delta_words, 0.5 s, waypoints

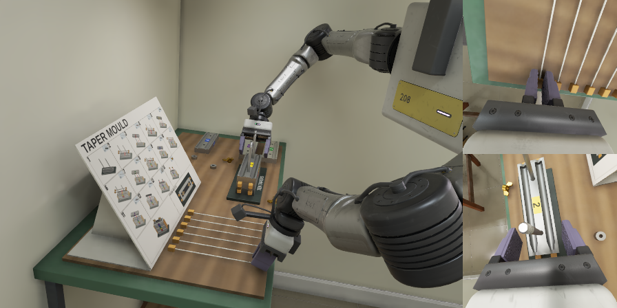R 110 441 1107, -13 70 -70, -98 1 19, 72. L 109 514 646, -34 94 5, 17 1 99, 12. Base. Camera 542, 3 38 92, 100 -8 0

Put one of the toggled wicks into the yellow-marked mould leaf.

R right 14 up 14 away 48 tipnear 7 cw 27 tipright 8 L right 1 away 1 close 5
